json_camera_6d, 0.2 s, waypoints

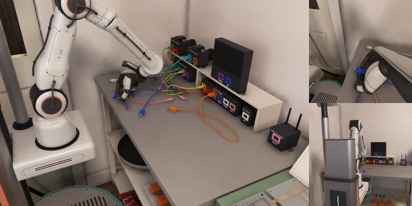R -182 -29 1330, -46 83 31, -31 -48 82, 14, tips 25 41 154, 25 91 156, 9 62 105, -14 57 94, -31 55 84. Base. Camera 1504, -1 -86 -51
{"arm": {"position": [-0.182, -0.029, 1.330], "rotation": [-0.830, -0.282, -0.481, -0.312, -0.479, 0.820], "gripper": 0.014, "thumb": [0.025, 0.041, 0.154], "index": [0.025, 0.091, 0.156], "middle": [0.009, 0.062, 0.105], "ring": [-0.014, 0.057, 0.094], "little": [-0.031, 0.055, 0.084]}, "base": [0.000, 0.000, 0.000]}

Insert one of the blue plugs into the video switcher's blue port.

{"arm": {"position": [-0.182, -0.026, 1.331], "rotation": [-0.831, -0.283, -0.480, -0.312, -0.477, 0.821], "gripper": 0.010, "thumb": [0.024, 0.046, 0.154], "index": [0.025, 0.087, 0.156], "middle": [0.009, 0.062, 0.104], "ring": [-0.014, 0.057, 0.093], "little": [-0.030, 0.056, 0.084]}, "base": [0.000, 0.000, 0.000]}
